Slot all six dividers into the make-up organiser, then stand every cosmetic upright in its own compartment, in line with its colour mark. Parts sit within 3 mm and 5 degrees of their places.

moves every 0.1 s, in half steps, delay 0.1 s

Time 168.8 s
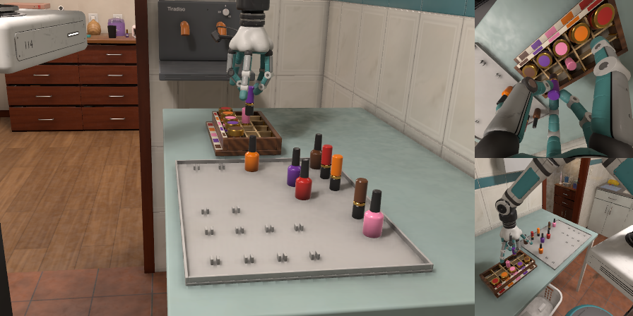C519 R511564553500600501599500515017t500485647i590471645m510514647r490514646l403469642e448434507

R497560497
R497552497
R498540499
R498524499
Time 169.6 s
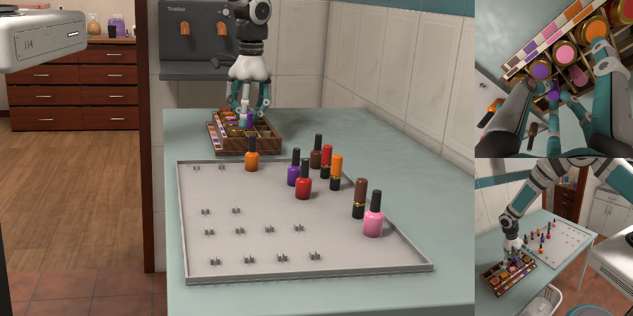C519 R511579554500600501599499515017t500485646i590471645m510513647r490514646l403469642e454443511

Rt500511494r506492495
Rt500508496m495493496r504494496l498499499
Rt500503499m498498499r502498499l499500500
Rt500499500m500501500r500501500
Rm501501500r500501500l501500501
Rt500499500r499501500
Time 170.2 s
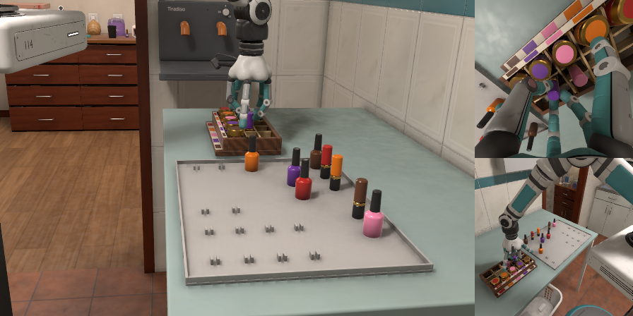C519 R511579554500600501599500515018t500484647i590471645m510514647r490514646l403469642e454443511

Rm501501500r499501500
Rt500497500i502500499m502503500r498502500l498500499
Rt500494500i509497495m503504500r497504500l494498496
Ri515495491r498503500l489497492
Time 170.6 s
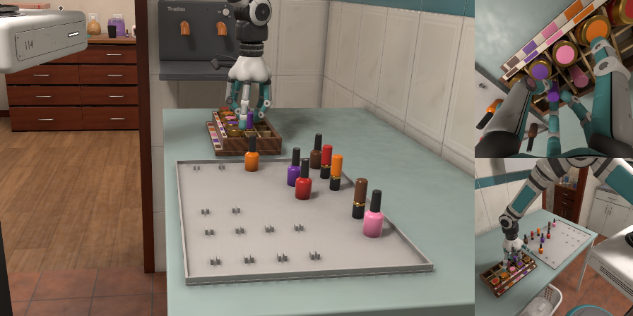C519 R511580553500600501599500515022t500482647i590471645m511515647r489516647l403468642e454443511

Rt500497500i516495490r499501500l491497493
Ri513496490l495498496
R498488499i509497493l495498496
R497474497l495498495
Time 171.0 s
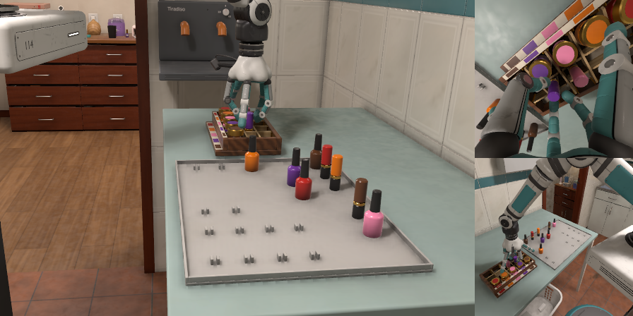C519 R511580553500600501599500515030t500477647i607465635m513519647r487518646l394465635e454443511

R500452492500498500500i503499497
R505438480500494500500l496499496
R514450449500486500500i501500499l498499498
R524472420500476500500l495499496
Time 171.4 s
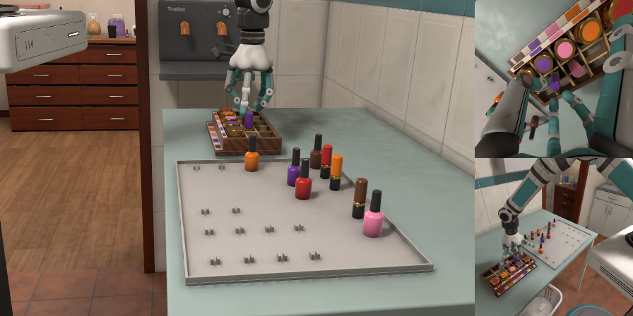C519 R512570550500600501598500518030t500477647i612464630m513519647r487518646l392465634e451436506

R529488407500468500500
R531494408498466500500l496499496
R528498413498466500500l497499497
R525498418500466500500l497499497
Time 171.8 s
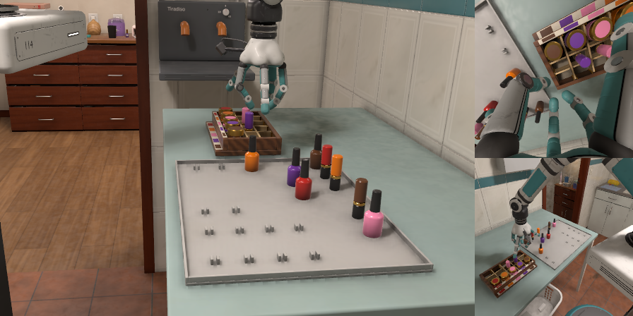C519 R518568533500600501593500538030t500477647i613464629m513519647r487518646l389464631e453434499

R523498418500466498500
R525498418498464499500
R525498418498464500500
R527498417500466500500
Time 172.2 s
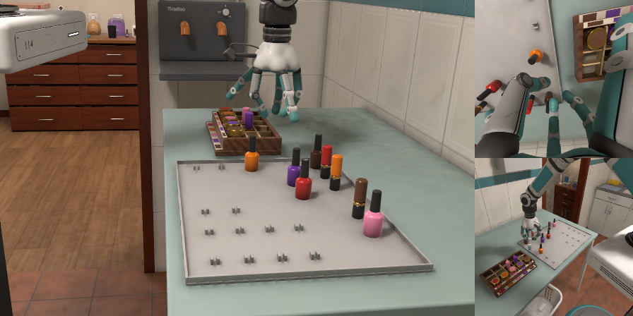C519 R524568516500600500579500561030t500477647i613464629m513519647r487518646l389464631e456433490

R528500413500466498500
R528504411500468498500
R524508420498472500500
R519512434498480500500
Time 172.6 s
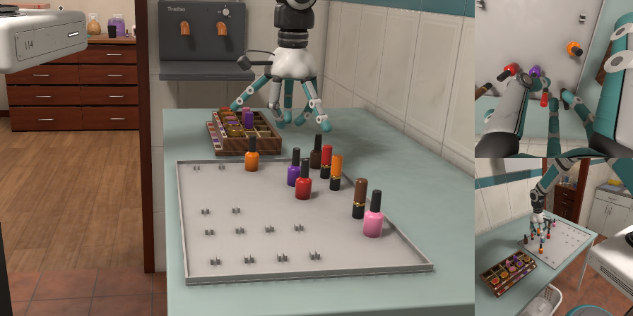C519 R530568497500600501561499579030t500477647i613464629m513519647r487518646l389464631e459434481

R512514458500488498500
R503514479500494498500
R500506492
hold
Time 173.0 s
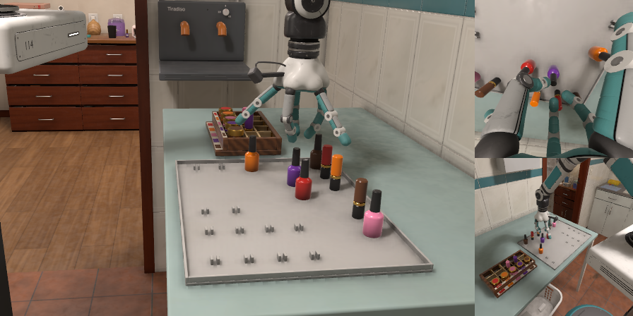C519 R534571487500600500552500585030t500477647i613464629m513519647r487518646l389464631e462436477

R498498499
hold
R498500499t500502499m498498499r501499500l499499498
R498508499
R498518499t500505498i498501502m497495498r502497499l500500499
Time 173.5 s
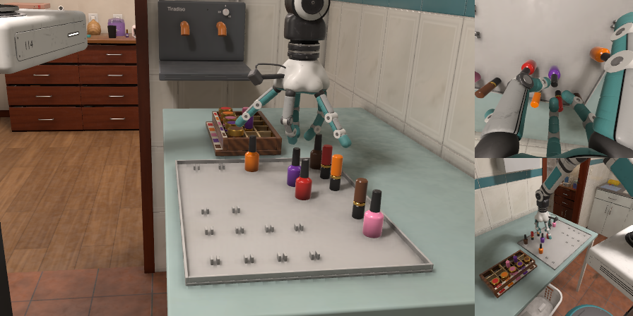C519 R534572487500600500552500585028t500478646i613464629m513518647r487518646l390464631e462437477

R498528499t500500501i500499500m500499500r499500500l497499497
R498534499t500503499i499500501m499497499r502497499l497499497
R498528499t500499501i501500499m500501501r500500501l495499496
R498516499t500502499i500501500m499499499r501499499
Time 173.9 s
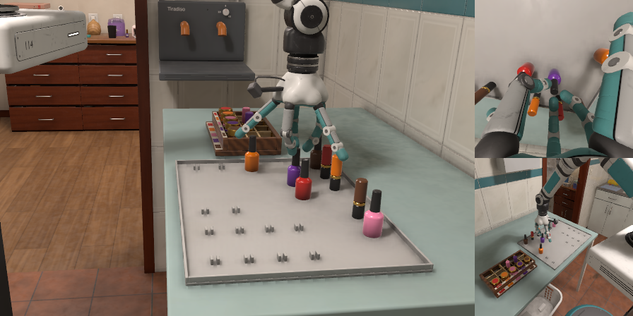C519 R534579487500600500552500585023t500481646i612463630m511515646r488516646l391465633e465440477

R498506499t500499501i501500499m500501501r500500501
Rl497499497
R498498499m501501501
hold
Rt500502500m499498500r502498500
Rt500505500m497496500r504495500
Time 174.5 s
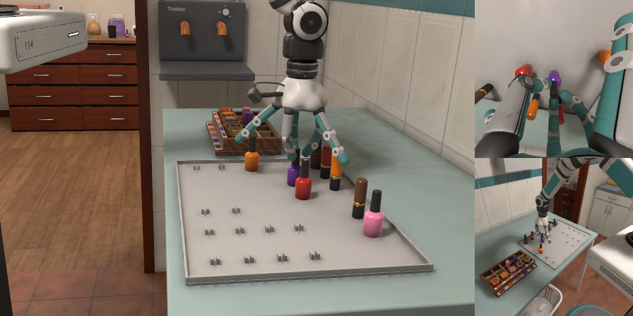C519 R534580487500600500552500585024t500480647i613464629m512516647r488516647l389464631e466442478

Rt500505500m497496500
Rt500505500m497495500r504495500
Rt500505500m497495500r504495500
Rt500502500m496495500r501498499
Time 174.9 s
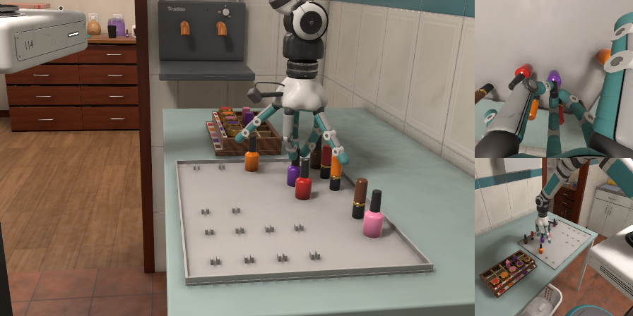C519 R534580487500600500552500585013t500485647i613464629m509512647r492511648l389464631e466442478

Rt500504498i499500500m498497498r503496497l499499499
Rt500508495i496501504m496495495r505494495l501500501
Rt500511493i494502505m495493494r506492494l505501504
Rt500508495i494502505m495494496r505494496l507502506
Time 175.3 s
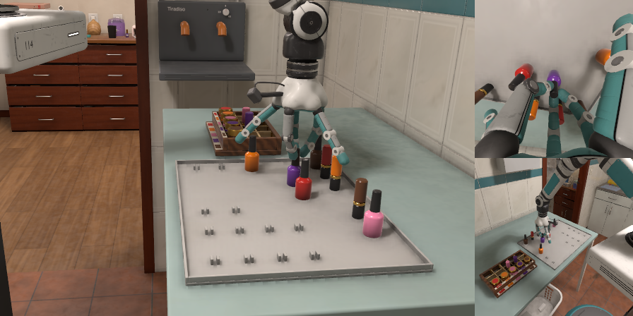C519 R534581487500600500552500585010t500487647i610464632m508511647r493510647l390464632e466442478

R498496499i494502505m495494496l507502505
R498486499i494502505l506502505
R498470499i494502504r504493496l506502505
R497446505t500508495i494502504l506502504
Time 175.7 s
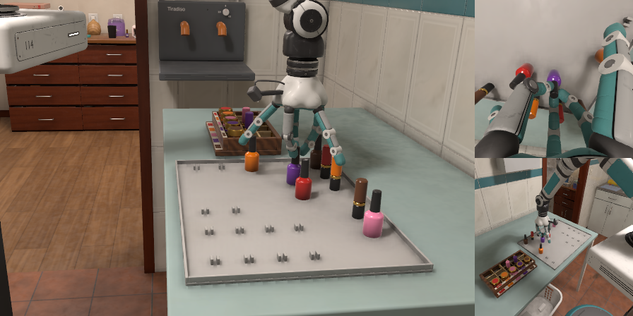C519 R534579487500600500552500585011t500486646i603467637m508511647r493510647l397466638e466441478

R496424516i493502504m495494495r505493495l503501502
R489416540t500509495i493502504l502501501
R483420564t500510495i493502504m494493495r506492495l503501502
R480438587500500502500t500511494i494502503r506492495
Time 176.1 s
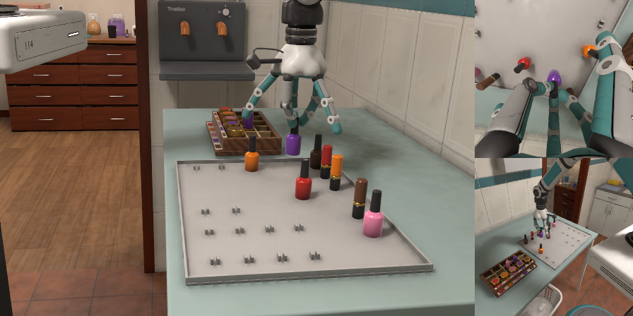C519 R532563494501600500552500585010t500486646i595469642m508511646r493510647l402468641e459433479

R479458598i495502502l503501502
R478474604
R477484607
R475494607
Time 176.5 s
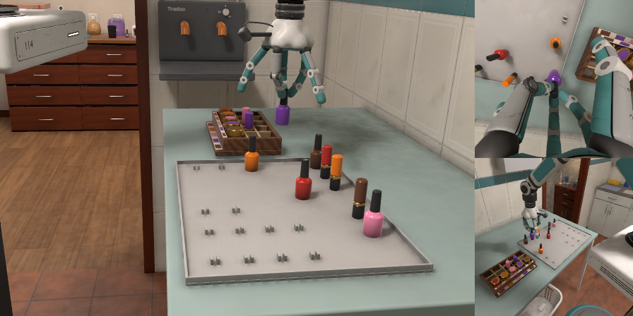C519 R528555516500600499552501585010t500487646i589471645m508511646r493510647l405469643e453429487

R475498607
R475498607
R476498605
R479500590
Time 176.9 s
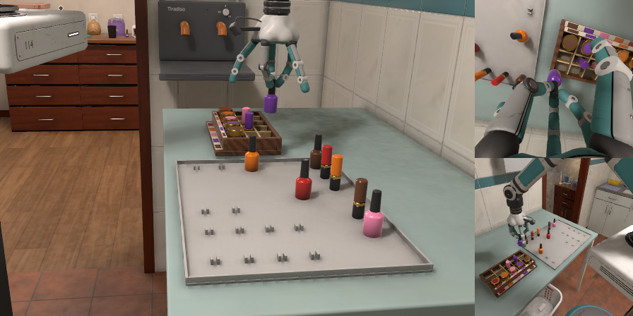C519 R523555540500600499552501585010t500487646i589471645m508511646r493510647l405469643e451432498

R483502572
R487506548
R490508527
R496504509
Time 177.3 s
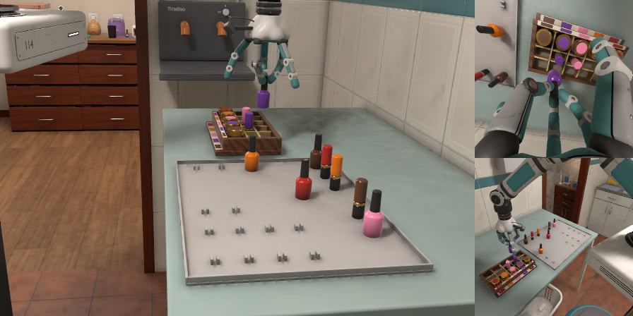C519 R520557554500600499552501585010t500487646i589471645m508511646r493510647l405469643e450436506

hold
hold
hold
R498506499501500498500
R497516497
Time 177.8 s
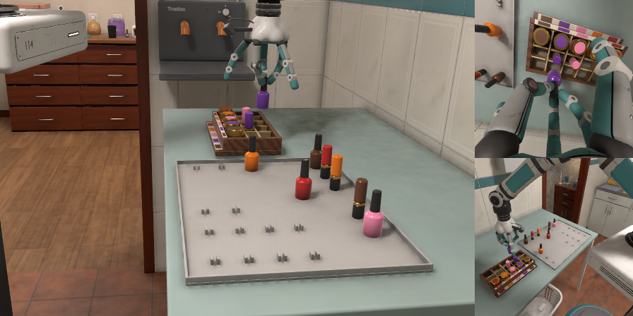C519 R520557555500600500552500585010t500487646i589471645m508511646r493510647l405469643e451436507

R497534497501500496500
R497550497501502496500
R498558499
R500558498
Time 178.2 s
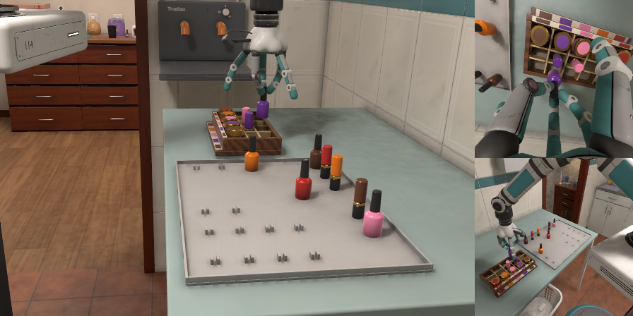C519 R520565555502600501553498585010t500487646i589471645m508511646r493510647l405469643e452439508

R500550498
R497538497
R495524497
R498512499
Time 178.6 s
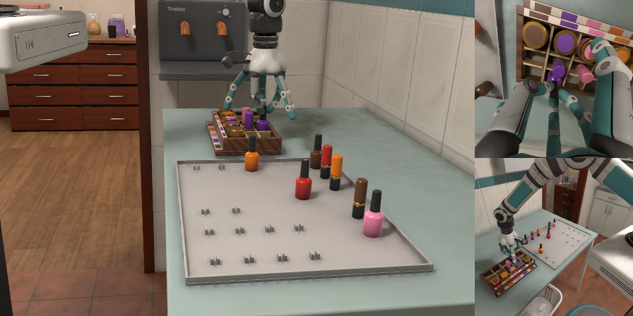C519 R520576555502600501553498585010t500487646i589471645m508511646r493510647l405469643e456445511

R498504499
hold
hold
R497496497
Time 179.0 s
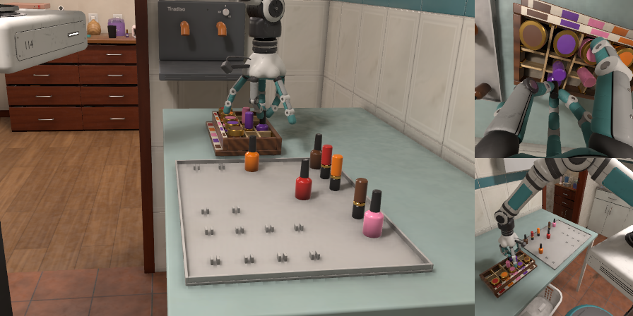C519 R520578555502600501553498585010t500487646i589471645m508511646r493510647l405469643e456446511

R497492497
R500492498500500502500
R498494499501500504500
R498500499
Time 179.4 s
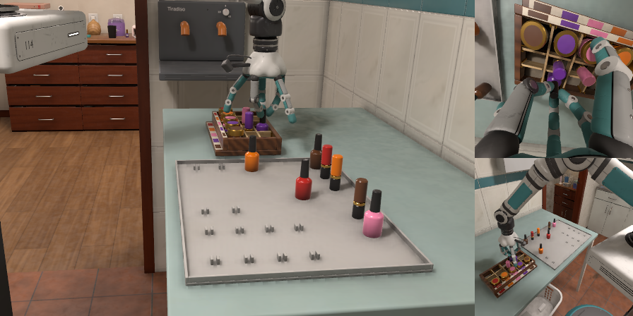C519 R520577555501600501553499585010t500487646i589471645m508511646r493510647l405469643e456446511

R500504498
hold
R498500499
hold
